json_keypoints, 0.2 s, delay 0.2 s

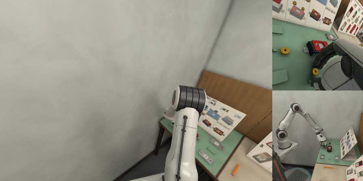R 457 -345 22, -2 -3 -100, -34 -94 3, 36, tips 21 38 176, 33 95 178, 9 95 178, -14 57 94, -30 55 85. Base. Camera 29 140 840, 82 -14 -56, -17 -99 0
{"arm": {"points": [459.1, -341.3, 141.9, 466.8, -318.6, 21.1, 447.6, -370.8, 22.9], "thumb": [21.3, 38.0, 176.2], "index": [33.5, 94.7, 177.8], "middle": [8.7, 95.1, 177.7], "ring": [-13.9, 57.3, 93.9], "little": [-30.3, 55.1, 84.8]}, "base": [0.0, 0.0, 0.000]}

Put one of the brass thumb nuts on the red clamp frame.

{"arm": {"points": [459.2, -340.3, 141.2, 463.3, -327.3, 20.7, 451.1, -360.5, 21.9], "thumb": [21.5, 48.7, 176.1], "index": [33.5, 83.2, 177.8], "middle": [8.7, 82.4, 177.8], "ring": [-13.9, 57.3, 94.0], "little": [-29.6, 55.0, 84.2]}}
